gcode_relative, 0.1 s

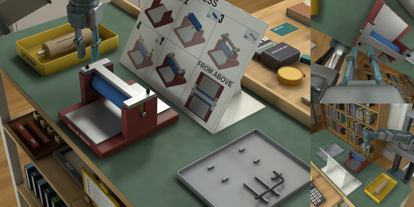R 617 -146 174, 0 0 -100, 54 -84 0, 24. Base. Camera 70 -1090 832, 50 62 -60, 78 -62 0

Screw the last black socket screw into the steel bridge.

G91 G1 X2.0 Y-5.7 Z2.6 A0.0 B0.0 C9.5 S23.7
